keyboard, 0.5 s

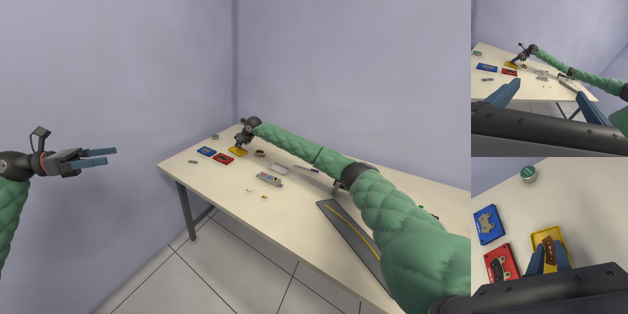R 21 501 909, -35 81 48, 81 0 59, 20. L -390 277 432, 91 7 40, 41 -25 -88, 110. Camera 1353, 0 55 84, 100 0 0

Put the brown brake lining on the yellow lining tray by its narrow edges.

R> a3 f26 x10
